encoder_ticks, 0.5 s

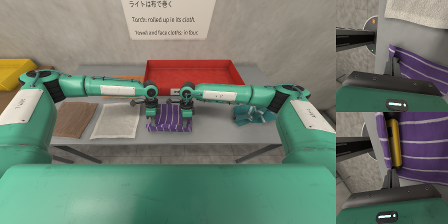R joints 73 32 -93 107 -86 89 -15, 432 -94 56, -38 -1 -92, 92 0 -38, 2. L joints 82 30 -103 106 99 -80 -15, 441 83 59, -37 -1 -93, 93 1 -37, 2. Torso joints 646. Base. Head 0 55. Camera 128 0 625, 57 0 -82, 0 -100 0
2882,2412,985,3267,1072,3055,1876,2,2981,2385,872,3254,3179,1135,1876,2,646,0,0,2048,2048,2674

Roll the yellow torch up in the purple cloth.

2881,2396,994,3206,1112,3079,1831,3,2971,2370,884,3189,3225,1103,1821,3,646,0,0,2048,2048,2673
